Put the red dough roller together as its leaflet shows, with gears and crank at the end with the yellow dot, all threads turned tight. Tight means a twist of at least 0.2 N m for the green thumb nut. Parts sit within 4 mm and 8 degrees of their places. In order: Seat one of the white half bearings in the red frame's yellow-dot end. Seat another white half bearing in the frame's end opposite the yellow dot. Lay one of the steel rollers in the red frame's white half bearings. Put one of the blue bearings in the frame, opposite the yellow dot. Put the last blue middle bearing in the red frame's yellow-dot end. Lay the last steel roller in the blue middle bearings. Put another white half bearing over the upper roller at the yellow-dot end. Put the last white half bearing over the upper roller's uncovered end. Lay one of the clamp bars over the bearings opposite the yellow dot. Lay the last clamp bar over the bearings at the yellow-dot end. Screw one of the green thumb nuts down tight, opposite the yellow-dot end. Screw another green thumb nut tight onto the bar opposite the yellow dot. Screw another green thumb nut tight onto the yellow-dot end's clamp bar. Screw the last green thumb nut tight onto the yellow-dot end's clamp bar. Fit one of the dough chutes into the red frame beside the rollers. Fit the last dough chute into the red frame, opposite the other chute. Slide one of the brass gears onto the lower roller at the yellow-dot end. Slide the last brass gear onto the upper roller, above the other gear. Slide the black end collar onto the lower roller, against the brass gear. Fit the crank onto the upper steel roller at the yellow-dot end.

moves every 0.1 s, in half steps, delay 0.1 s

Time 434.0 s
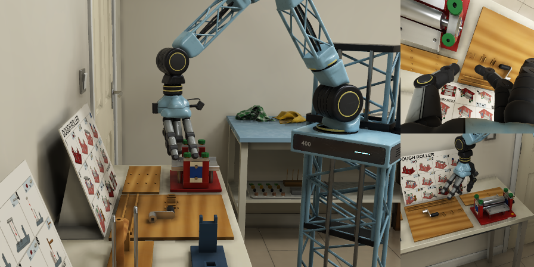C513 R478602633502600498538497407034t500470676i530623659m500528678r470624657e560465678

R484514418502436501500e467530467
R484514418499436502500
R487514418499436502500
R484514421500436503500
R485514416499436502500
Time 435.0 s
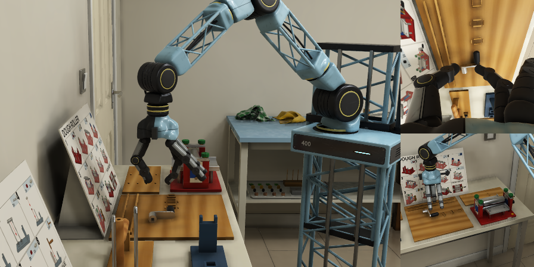C513 R470609592501600501600499492034t500470676i530623659m500528678r470624657e540486662

R491556450499484502500
R496550475
R499536492
R500522500
R502510501
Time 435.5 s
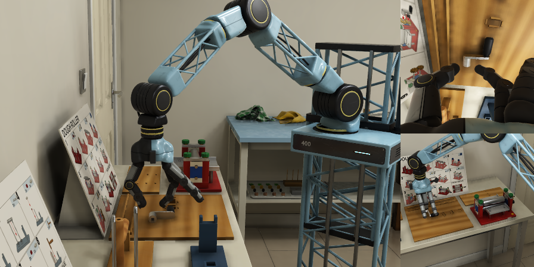C513 R467622578501600501599499512034t500470676i530623659m500528678r470624657e534497653

R500504500
hold
hold
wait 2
R502510501
R502522501
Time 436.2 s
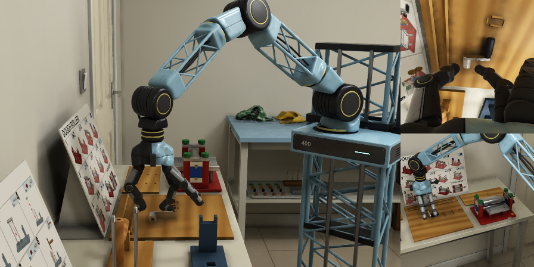C513 R467624577500600500599500511034t500470676i530623659m500528678r470624657e534498653

R502530501
R500530500
R500526500
R500518500
hold
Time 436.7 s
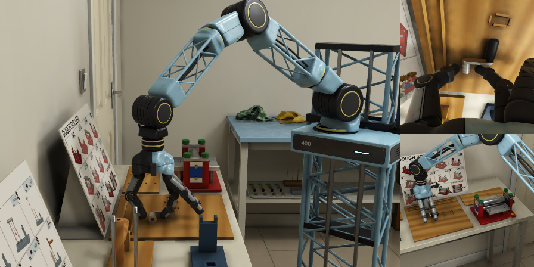C513 R468631578500600500599500511034t500470676i530623659m500528678r470624657e532501652

hold
R500502500t500503500i500502498m500496500
Rt500504500m500495500
Rt500504500m500495500
Rt500504500m500495500
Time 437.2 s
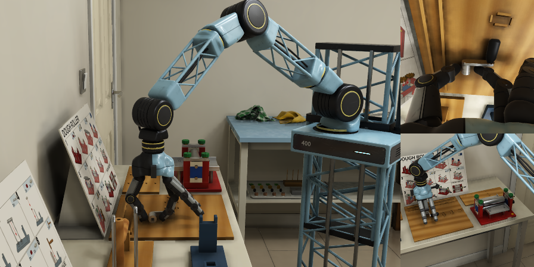C513 R468632578500600500599500511028t500473676i530622660m500525678r470624657e532501652

Rt500504500m500495500
Rt500504500m500495500
Rt500504500m500495500
Rt500504500m500495500
Rt500503499m500494498
Rt500510496i500499500m500484493r500495504
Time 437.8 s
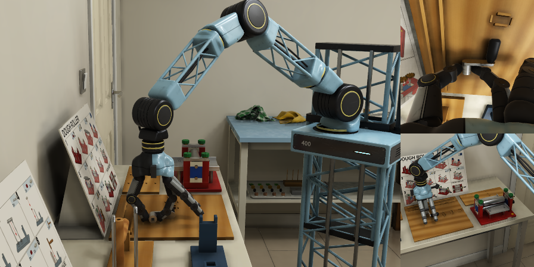C513 R468631578500600500599500511019t500477676i530622660m500519679r470624657e532501652

R499502502t500516493i500496503m500474487r500493506
Rt500518492i500493505m500472486r500492506
Rt500518493i500494504r500492506
Ri500497502m500473487r500492506
Ri500499500r500492505
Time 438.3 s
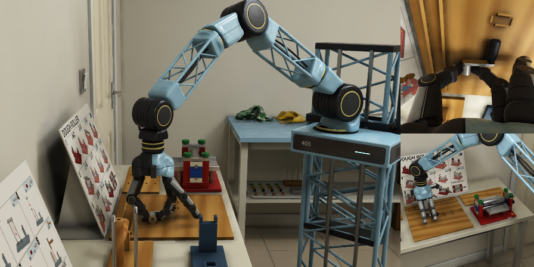C513 R468632578500600500599500511015t500479675i530609669m500517677r470616664e532501652

Rr500492505
Rr500492505
R500492500i500504497r500492505
R500478500r500492504
R502456504500504500500r500493504
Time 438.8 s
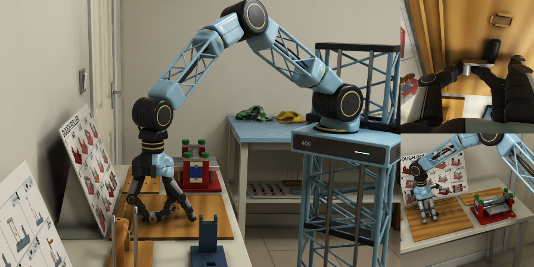C513 R468631578500600500599500511015t500479675i530603674m500517677r470603672e532501652

R504436512500510500500r500494503
R505428528500524500500
R507430546500542497500
R510444558500556497500
R511458561500562497500
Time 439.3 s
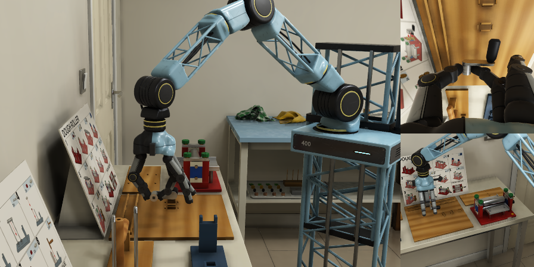C513 R469616583500600500600500494015t500479675i530602674m500517677r470595676e538491657

R512472560501566496500
R510482556501568496500
R508488552500568497500
R508488547500566497500
R508486547500566497500
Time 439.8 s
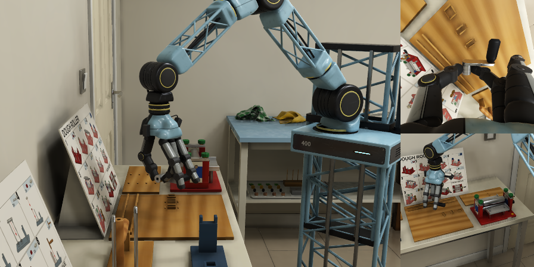C513 R471609598502600498579497438015t500479675i530602674m500517677r470595676e546480663

R507488546500566497500
R510488546500566497500e533474501
R510488546500566497500e533474501
R510486546500568500500
R508488547500568500500
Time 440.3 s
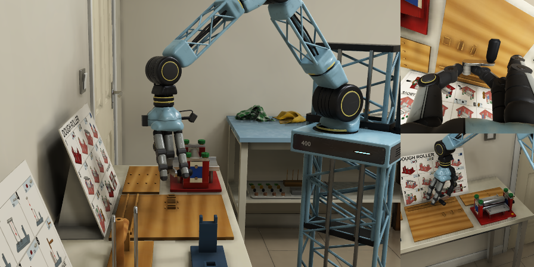C513 R474606610502600496529495404015t500479675i530602674m500517677r470595676e554473665

R510488546498566499500
R508488545498566499500
R508488547498566499500
R510488546497568500500
R510488546499568502500
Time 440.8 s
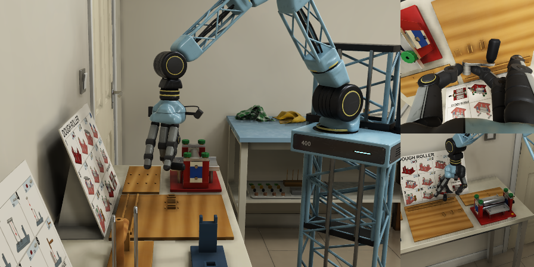C513 R476603622499600494468494406015t500479675i530602674m500517677r470595676e562467667

R510488546500566500500
R511488544500566500500
R510488546499568502500
R510486546499568502500
R510488546499566502500
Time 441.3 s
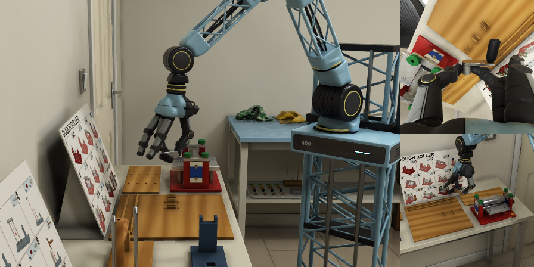C513 R478600634494600495418492443015t500479675i530602674m500517677r470595676e571462668

R508488545500566503500
R508488545502568501500
R511488544502568501500
R508488545500566503500
R510488546500566503500
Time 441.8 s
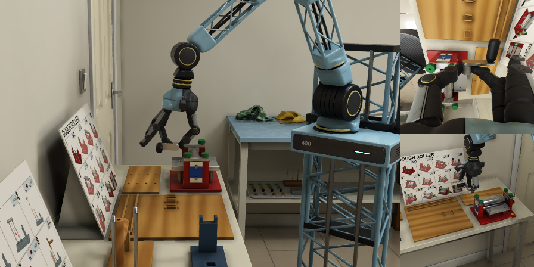C513 R480597645490600499401490495015t500479675i530602674m500517677r470595676e578459667

R508488545502568501500
R506488543502568501500
R508488545503568502500
R510490546503566502500
R509490543503566502500
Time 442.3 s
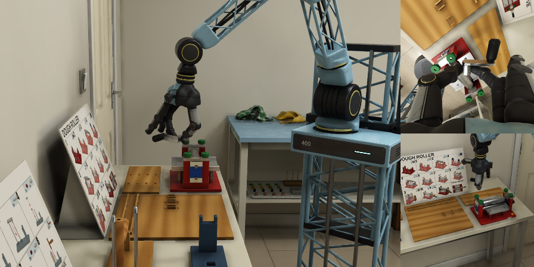C513 R482594659490599506420488559015t500479675i530602674m500517677r470595676e583458665

R506488543502568501500
R508488545503568500500e507510473
R508488545504568501500
R506490543504568501500
R505488545504566501500
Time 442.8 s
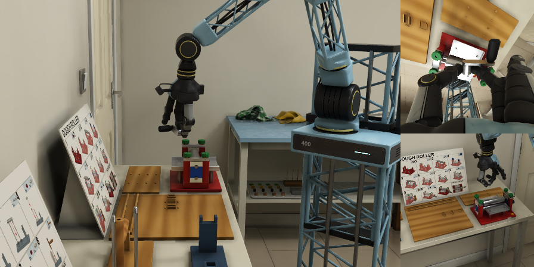C513 R485591670495599513469486594015t500479675i530602674m500517677r470595676e586459659

R507490546503566500500
R508488545503568500500
R507488546503568500500
R505488545503566500500
R507488546504566498500
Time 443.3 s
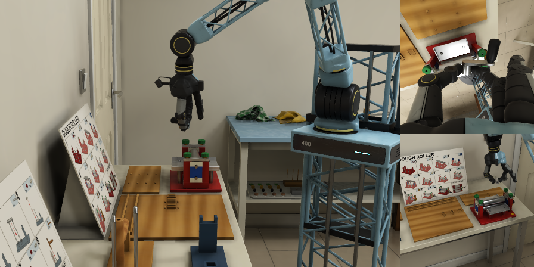C513 R487588682504599516530484594015t500479675i530602674m500517677r470595676e583462654

R508488547504568498500
R506490548504568498500
R507488553501566498500
R508486559501566498500
R510490566501564498500
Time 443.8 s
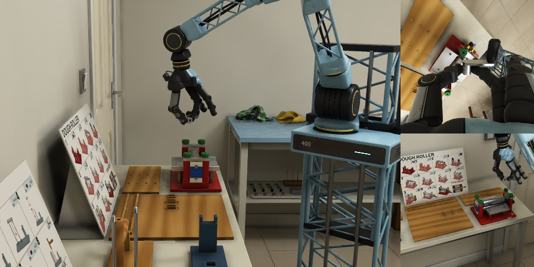C513 R489585695514598512579482559015t500479675i530602674m500517677r470595676e577467649

R512498570502560497500
R512516567502552497500
R509534560501540498500
R507560542501526498500
R504584522500514500500
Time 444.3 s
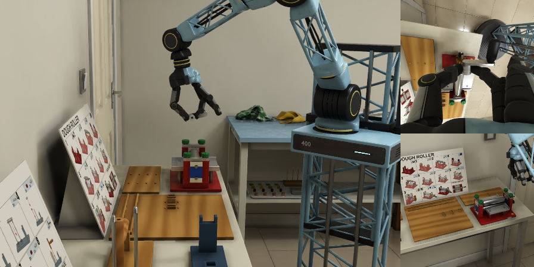C513 R491587712519598504597480513015t500479675i530602674m500517677r470595676e566473649

R501594508500506500500
R502590501
R502576501
R500556500
R500536500
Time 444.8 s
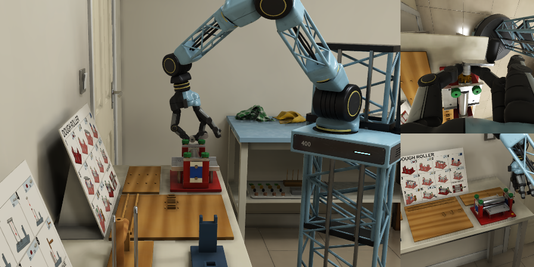C513 R492609715521598503598479506015t500479675i530602674m500517677r470595676e553482648

R501520498
R501510498
R501502496
R501500496
hold
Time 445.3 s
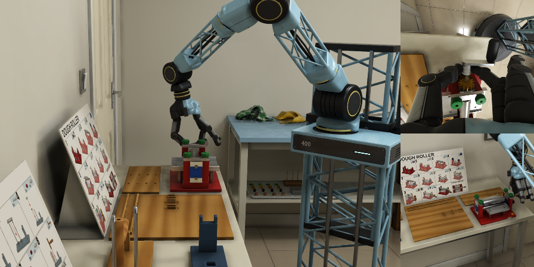C513 R492615714520598503598480506015t500479675i530602674m500517677r470595676e551485647

hold
hold
R501498498
hold
hold
hold
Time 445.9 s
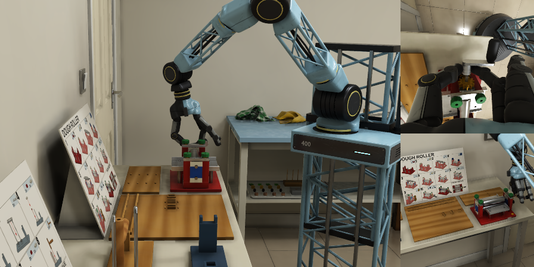C513 R492615714520598503598480506015t500479675i530602674m500517677r470595676e552484647

R500500500500502500500
R501500498501502498500
R501500496
R502500494502500497500
R502498494
R500498493
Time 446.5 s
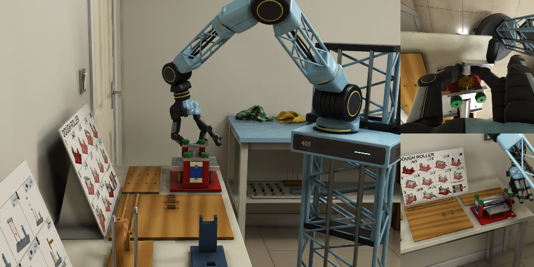C513 R493615713522598504597478505015t500479675i530602674m500517677r470595676e551485646

R500500490
R501500488
R501500488
R501498488
R500498490
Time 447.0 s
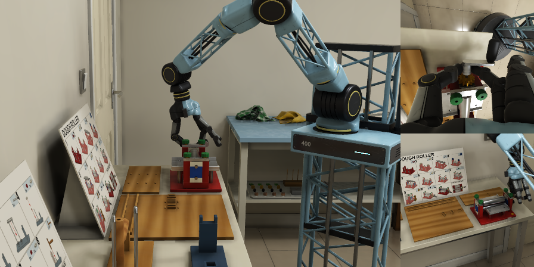C513 R493615711522598504597478505015t500479675i530602674m500517677r470595676e552485644

R501500488
R501500488
R501500488
R501500491t500509497i500503498m500486495
Rt500499500i500501500m500499500
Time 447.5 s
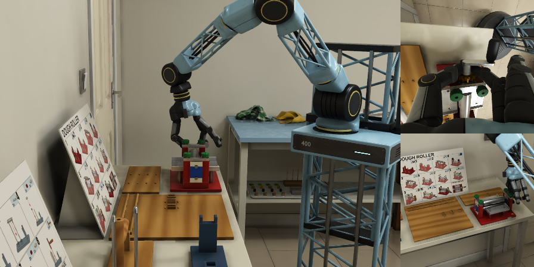C513 R493615707522598504597478505015t500479675i530602674m500517677r470595676e554485643

Rm500501500
Rt500499500
Rm500500499
Rt500499500m500501499r500502499
Rt500496500i500504498m500504500r500505497
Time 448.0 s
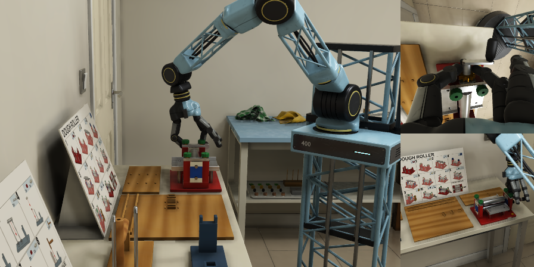C513 R493615707522598504597478505020t500477675i530602674m500520678r470595676e554485643

Rt500495500m500505500
Rt500497500i500505497m500503500r500507497
Ri500509494r500512494
Ri500514490r500515491
Ri500510493m500501500r500514490
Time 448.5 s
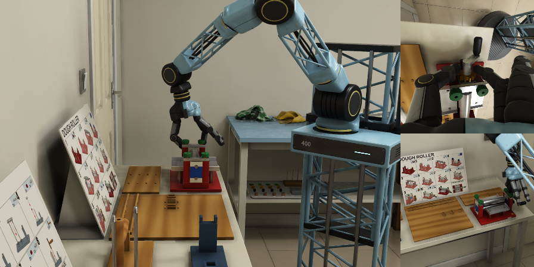C513 R493615707522598504597478505028t500473675i530610669m500524678r470607670e554485643

Rr500512491
Ri500506495r500510492
Ri500507494
Ri500506494r500503497
hold
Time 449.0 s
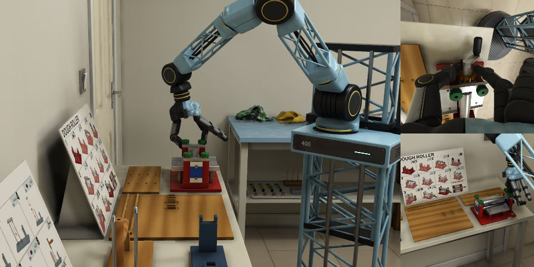C513 R493615707522598504597478505028t500473675i530622659m500525678r470623658e554485643

Ri500503497
Ri500503497r500501499
Ri500503497
Ri500503497
Ri500503497
Ri500503497
hold
Ri500503497
Ri500503497
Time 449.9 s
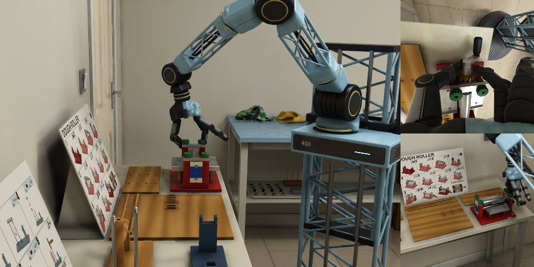C513 R493615707522598504597478505028t500473675i530617663m500525678r470624657e554485643

R500492500
R500478500i500505496
R505468506500500503500t500496500i500506495m500504500
R515466518499500509500
R527472531497500515500i500505496
R536486542495500521500i500505496
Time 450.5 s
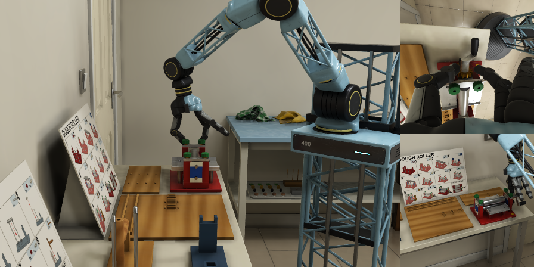C513 R494609709519598504598481505033t500471675i530619662m500527678r470624657e558481644

R537506545496500524500i500505496
R530528538497500522500i500503497
R520546524499500516500
R509560509
R502560501500500503500
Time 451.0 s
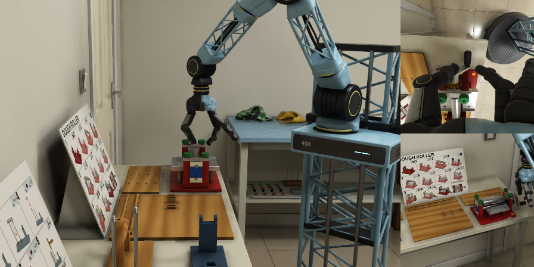C513 R501611718502600500600498506036t500469675i530623658m500529678r470624657e565470655

R500548500
R500530500
R500516500
R501508498
R500502500
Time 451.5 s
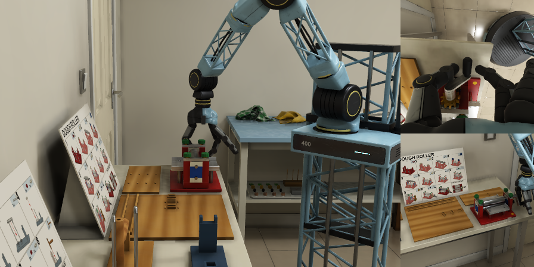C513 R501624718500600500600500506036t500469675i530624657m500529678r470624657e558474656

R500500500
hold
hold
hold
R501502498
R502504497t500501500m500499500
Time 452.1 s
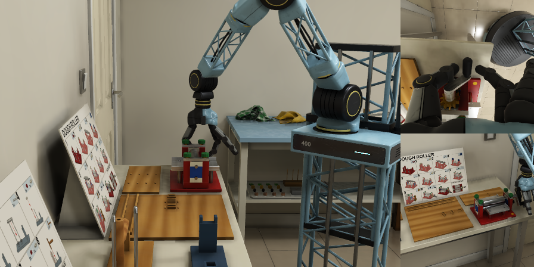C513 R501624718500600500600500506036t500469675i530624657m500529678r470624657e558474656

R504502498500498500500t500504500m500496500
hold
Rt500504500m500496500
Rt500504500m500496500
Rm500496500
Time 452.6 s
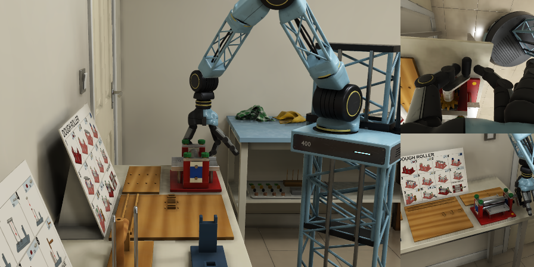C513 R502625718500600500600500507028t500473675i530624657m500525678r470624657e558474656

Rt500504500m500496500
Rm500496500
Rt500504500m500496500
Rt500500501m500496500
Rm500499499
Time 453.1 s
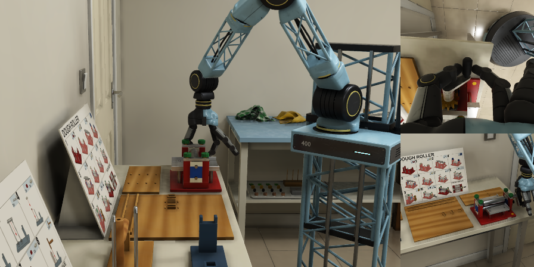C513 R502625718500600500600500507019t500477676i530624657m500520678r470624657e558474656

Rt500503499i500497503m500495498r500497503
Rt500507497i500493506m500491496r500493506
Rt500508497i500493506m500490496r500493506
R498500499i500492506m500490497r500492506
R496504499i500492506r500492506
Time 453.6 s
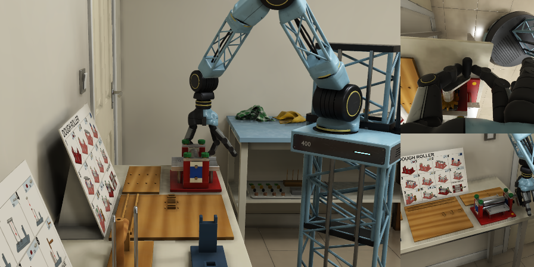C513 R502625718500600500600500507017t500478675i530618662m500518677r470618662e558474656

R491508499i500492506r500492506
R484510499i500492505r500492505
R478512497i500492505m500489496r500492505
R472512498i500492505r500492505
R472510498i500492504r500492505
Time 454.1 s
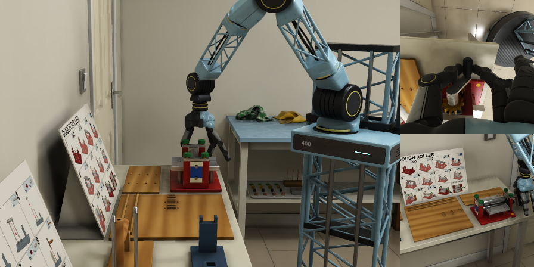C513 R498627717500600500600500507017t500479675i530606671m500519678r470606671e555477656

R472504498
R472500498
R477498498t500504499i500495502
R482498497
R491498499
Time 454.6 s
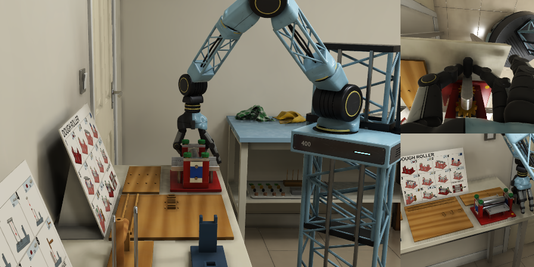C513 R492628717500600500600500507017t500480675i530597675m500520678r470599675e551480655

Rt500503499m500490496
Rt500501500i500501500m500497499
Rt500499500i500502499m500501500
hold
Rt500499500
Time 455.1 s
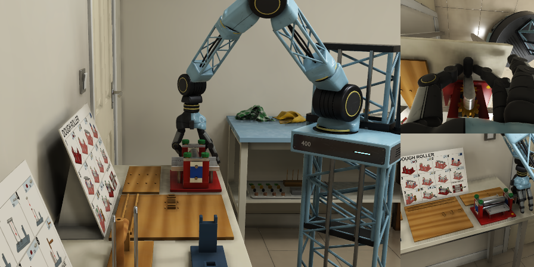C513 R491628717500600500600500507019t500479675i530596675m500522679r470599675e550481655

Rt500499500m500500499
Rt500497500m500503500
Rt500492500i500509495m500508499r500508495
Rt500492501i500518490r500514491
Ri500520488m500504500r500519487
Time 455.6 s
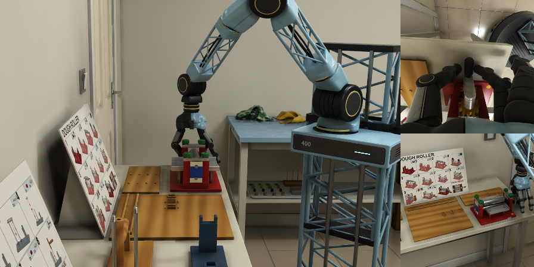C513 R491628717500600500600500507029t500474675i530602673m500526678r470603673e550481655

Ri500517489m500501500r500515489
Ri500510492r500511491
Ri500506495r500507494
Ri500504497
hold
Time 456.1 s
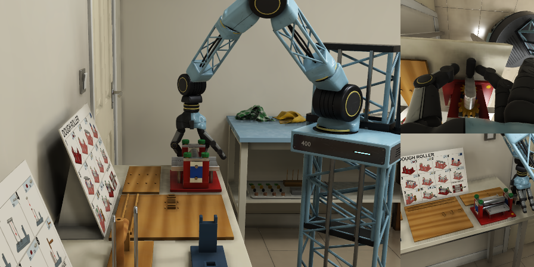C513 R491628717500600500600500507036t500470676i530621660m500529678r470623658e550481655

Rr500501499
hold
hold
hold
hold
hold
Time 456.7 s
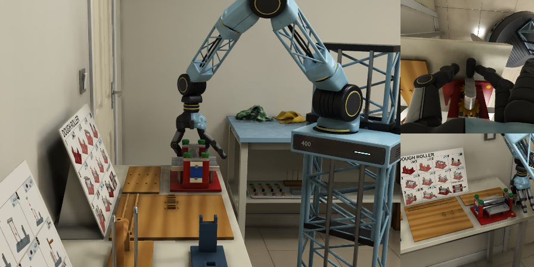C513 R491628717500600500600500507036t500470676i530623658m500529678r470624657e550481655

R500484500
R499466502t500498500m500501500
R500442503t500494500m500505500
R502426504t500491500m500508500
R499408504t500489500m500510500
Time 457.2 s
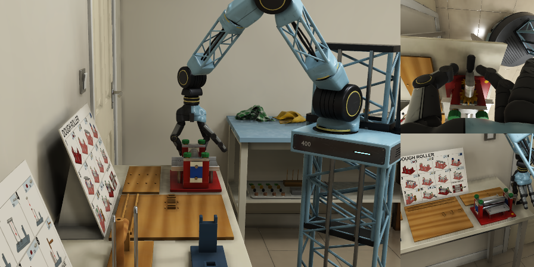C513 R491619717499600500600501507042t500467676i530624658m500532678r470624657e554478655

R501396506t500488500m500511500
R510392510t500488500m500512500
R520394514t500488500m500511500e565460509
R532410517t500492500
R538426519
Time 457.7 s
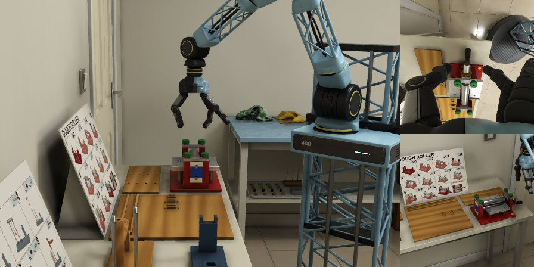C513 R494592720499600500600501507074t500451676i530624658m500548678r470624657e571466657

R535446517
R525462513
R514480508
R507490505
R503496502
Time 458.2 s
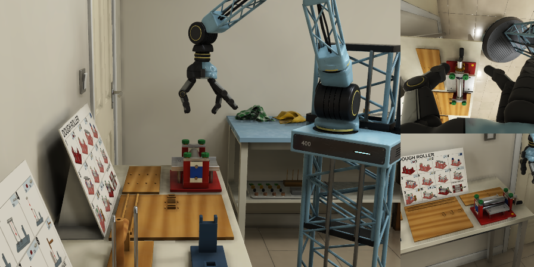C513 R500582723499600500600501507079t500448676i530624658m500550678r470624657e583460660

hold
hold
hold
hold
hold
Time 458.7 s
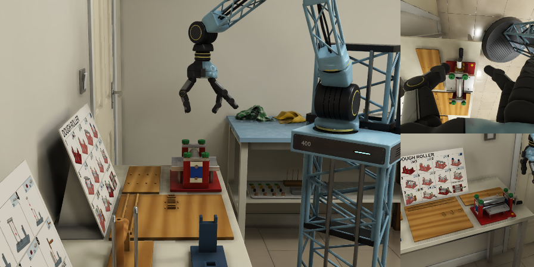C513 R500581723500600500600500507079t500448676i530624658m500550678r470624657e583460660

hold
hold
hold
hold
hold
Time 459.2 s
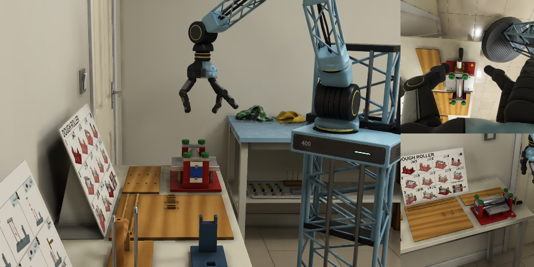C513 R500581723500600500600500507079t500448676i530624658m500550678r470624657e583460660

done
